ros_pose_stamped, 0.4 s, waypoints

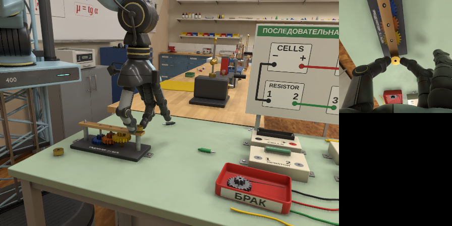R 744 63 913, -1 0 -100, -14 99 0, 22, tips 0 -24 175, 30 104 172, 0 21 177, -30 104 173. Camera 1235 -384 1148, -62 73 -29, 76 65 3
pose: {position: {x: 0.7444, y: 0.0635, z: 0.9134}, orientation: {x: 0.070, y: -0.998, z: 0.001, w: 0.003}}
gripper: {position: 0.0217}
thumb: {thumb_x: 0.0000, thumb_y: -0.0237, thumb_z: 0.1752}
index: {index_x: 0.0303, index_y: 0.1037, index_z: 0.1722}
middle: {middle_x: 0.0000, middle_y: 0.0214, middle_z: 0.1773}
ring: {ring_x: -0.0303, ring_y: 0.1036, ring_z: 0.1730}

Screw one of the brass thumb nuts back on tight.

pose: {position: {x: 0.7438, y: 0.0642, z: 0.9133}, orientation: {x: -0.314, y: -0.949, z: 0.002, w: 0.003}}
gripper: {position: 0.0069}
thumb: {thumb_x: 0.0000, thumb_y: -0.0135, thumb_z: 0.1717}
index: {index_x: 0.0303, index_y: 0.0990, index_z: 0.1750}
middle: {middle_x: 0.0000, middle_y: 0.0058, middle_z: 0.1718}
ring: {ring_x: -0.0303, ring_y: 0.1089, ring_z: 0.1692}
